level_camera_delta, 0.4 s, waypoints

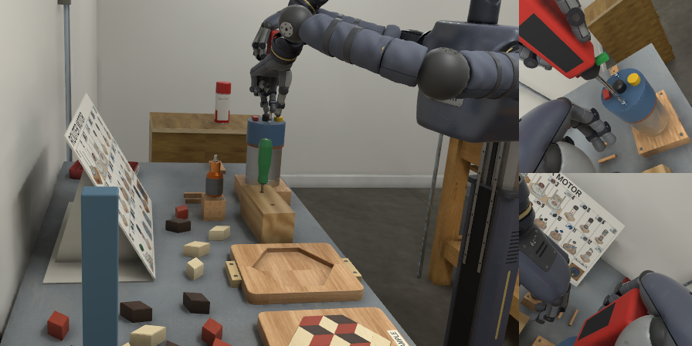R 49 151 1470, -3 100 -3, -98 -4 -21, 35, tips 15 21 124, 20 71 125, 4 71 124, -13 70 122, -28 87 110. L 50 250 1376, 0 100 0, 40 0 -92, 30, tips 15 -25 124, 24 -69 125, 7 -69 125, -10 -40 66, -21 -39 59. Base. Camera 509, 2 28 96, 100 -7 0

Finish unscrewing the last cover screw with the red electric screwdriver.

R499508500502500498486t501539485i500476493m501485495r501494499l500500500 L498501500500500500499t500500500i499500500m500500500r500500500l500500500 B500500500
